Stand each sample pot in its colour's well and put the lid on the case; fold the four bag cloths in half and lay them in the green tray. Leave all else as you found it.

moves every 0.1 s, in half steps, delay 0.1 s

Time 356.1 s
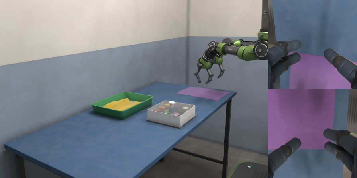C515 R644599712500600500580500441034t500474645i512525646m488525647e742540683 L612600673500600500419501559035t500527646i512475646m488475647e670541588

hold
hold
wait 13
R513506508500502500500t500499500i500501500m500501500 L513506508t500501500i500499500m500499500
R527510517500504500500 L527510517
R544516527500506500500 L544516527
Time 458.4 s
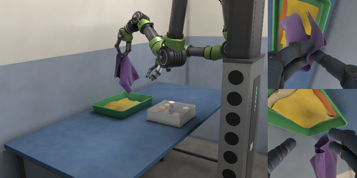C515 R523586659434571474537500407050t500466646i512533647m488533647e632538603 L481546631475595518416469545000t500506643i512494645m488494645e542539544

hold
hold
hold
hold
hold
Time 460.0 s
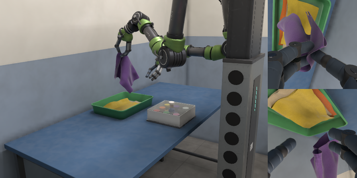C515 R523586659434571474537500407050t500466646i512533647m488533647e632538603 L481546631475595518416469545000t500506643i512494645m488494645e542539544

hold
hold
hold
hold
R500498493502504503500t500502500i500498500m500499500
R499492486506506508500t500506499i500495499m500496499
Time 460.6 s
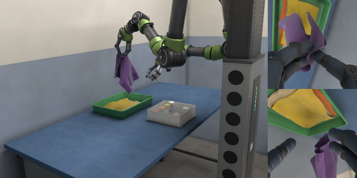C515 R523586659434571475536500407049t500466646i512532647m488533647e633538602 L481546631475595518416469545000t500506643i512494645m488494645e542539544

R500486480510510510500t500502500i500498500m500498500
R501484474512512513500t500506499i500495499m500495499
R501482474513512515500t500499500i500501500m500500501
R500482473512512516500m500501500
R498482474512514516500
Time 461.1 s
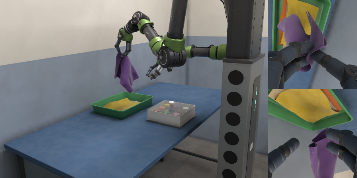C515 R523582655426566487527511405043t500470645i512529646m488530647e642536600 L481546631475595518416469545000t500506643i512494645m488494645e542539544

R497482472512514513500
R497480472512512513500
R498480474513512515500
R498482474512514516500
R498482474512514516500
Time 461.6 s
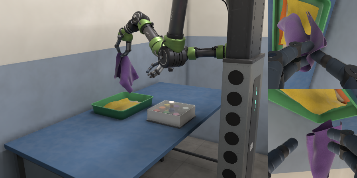C515 R522578650420560499518522404045t500469645i512530646m488531646e649534603 L481546631475595518416469545000t500506643i512494645m488494645e542539544

R497480475513514518500
R498480474515512517500
R497480475513512515500
R498482477511512515500
R499484481509510513500
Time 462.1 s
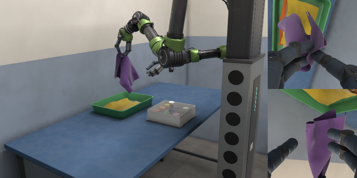C515 R521573644414548513504533406045t500469645i512530646m488531646e654533613 L481546631475595518416469545000t500506643i512494645m488494645e542539544

R498488484507508510500
hold
R499498496502502503500
hold
R502502499
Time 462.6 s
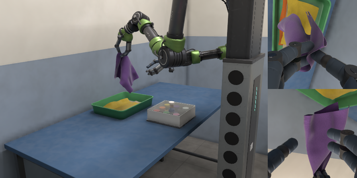C515 R521571642412544518499536407045t500469645i512530646m488531646e654533617 L481546631475595518416469545000t500506643i512494645m488494645e542539544

hold
R499504498t500503500i500497500m500496500
R488508504t500505500m500497500
R474512509t500502500
R462518513t500505499i500496499m500496499
R456520515t500511497i500491498m500491498
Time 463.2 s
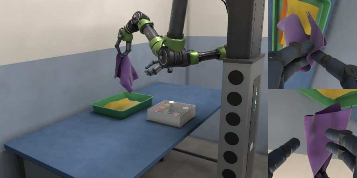C515 R518572643412544518499536407039t500472645i512528646m488528646e652534616 L481546631475595518416469545000t500506643i512494645m488494645e542539544

R461518514t500499500i500500501m500499500
R469516512t500496501i500502501m500502501
R482512506i500504501
hold
hold
